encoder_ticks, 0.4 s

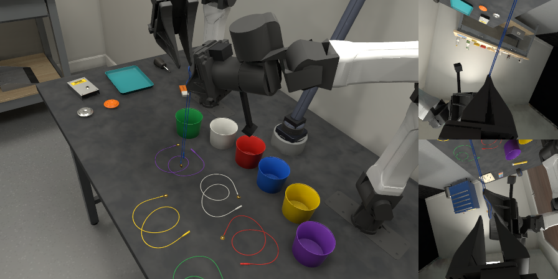R joints 19 -2 74 66 40 -35, 340 -83 329, 16 86 -48, -97 22 7, 22. L joints 39 -2 99 16 53 -7, 339 -54 280, 19 -93 -30, 97 24 -11, 0. Camera 691 388 633, -52 -55 -65, -77 63 8
2267,2026,2884,2798,2509,1645,22,2494,2021,3172,2226,2651,1968,0

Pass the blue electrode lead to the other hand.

2221,1943,2938,2797,2602,1712,22,2542,1952,3040,2503,2766,1989,0
